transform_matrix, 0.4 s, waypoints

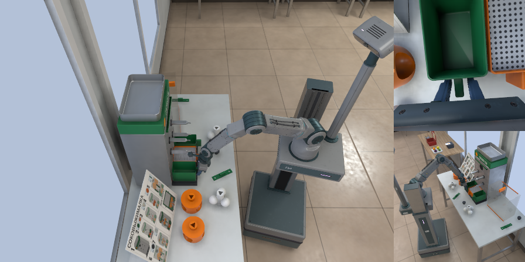R 235 -571 74, 6 -25 -97, -97 -24 0, 31. Base. Camera 1153 -323 1547, -63 -17 -76, -26 97 -1
matrix: 0.237 -0.970 0.063 0.235 -0.936 -0.245 -0.252 -0.571 0.259 0.000 -0.966 0.074; gripper: 0.031
base: 0.000 0.000 0.000

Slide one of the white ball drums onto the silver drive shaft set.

matrix: 0.237 -0.970 0.062 0.234 -0.936 -0.245 -0.253 -0.569 0.260 0.001 -0.966 0.079; gripper: 0.050
